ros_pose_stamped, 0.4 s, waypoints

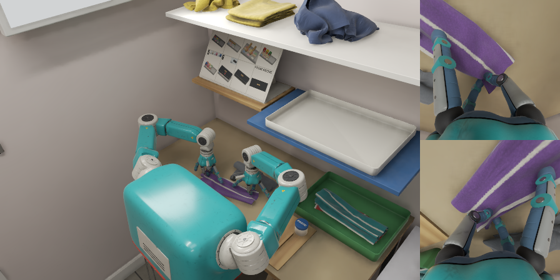R 436 70 15, -7 -2 -100, 94 33 -7, 1, tips 0 -2 123, 89 0 114, 0 12 124, -89 0 115. L 353 275 49, -9 -1 -100, -99 -15 9, 0, tips 0 -6 120, 85 0 117, 0 -20 121, -75 0 122. Base. Camera -380 -707 1153, 50 63 -59, 74 -66 -8
right_pose: {position: {x: 0.4356, y: 0.0703, z: 0.0151}, orientation: {x: -0.580, y: -0.814, z: 0.029, w: 0.023}}
right_gripper: {position: 0.0005}
right_thumb: {thumb_x: 0.0000, thumb_y: -0.0021, thumb_z: 0.1234}
right_index: {index_x: 0.0893, index_y: 0.0000, index_z: 0.1140}
right_middle: {middle_x: 0.0000, middle_y: 0.0119, middle_z: 0.1237}
right_ring: {ring_x: -0.0891, ring_y: 0.0000, ring_z: 0.1146}
left_pose: {position: {x: 0.3525, y: 0.2747, z: 0.0490}, orientation: {x: 0.756, y: -0.653, z: -0.030, w: 0.033}}
left_gripper: {position: 0.0004}
left_thumb: {thumb_x: 0.0000, thumb_y: -0.0065, thumb_z: 0.1195}
left_index: {index_x: 0.0852, index_y: 0.0000, index_z: 0.1174}
left_middle: {middle_x: 0.0000, middle_y: -0.0203, middle_z: 0.1213}
left_ring: {ring_x: -0.0751, ring_y: 0.0000, ring_z: 0.1218}
base: {forward: 0.0000, left: 0.0000, turn_left: 0.000}

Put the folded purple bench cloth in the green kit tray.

right_pose: {position: {x: 0.4353, y: 0.0702, z: 0.0238}, orientation: {x: -0.583, y: -0.812, z: 0.023, w: 0.017}}
right_gripper: {position: 0.0000}
right_thumb: {thumb_x: 0.0000, thumb_y: 0.0159, thumb_z: 0.1113}
right_index: {index_x: 0.0799, index_y: 0.0000, index_z: 0.1193}
right_middle: {middle_x: 0.0000, middle_y: -0.0136, middle_z: 0.1067}
right_ring: {ring_x: -0.0818, ring_y: 0.0000, ring_z: 0.1188}
left_pose: {position: {x: 0.3526, y: 0.2747, z: 0.0526}, orientation: {x: 0.760, y: -0.649, z: -0.023, w: 0.028}}
left_gripper: {position: 0.0000}
left_thumb: {thumb_x: 0.0000, thumb_y: -0.0173, thumb_z: 0.1114}
left_index: {index_x: 0.0851, index_y: 0.0000, index_z: 0.1176}
left_middle: {middle_x: 0.0000, middle_y: -0.0016, middle_z: 0.1117}
left_ring: {ring_x: -0.0754, ring_y: 0.0000, ring_z: 0.1216}
base: {forward: 0.0007, left: 0.0000, turn_left: 0.000}
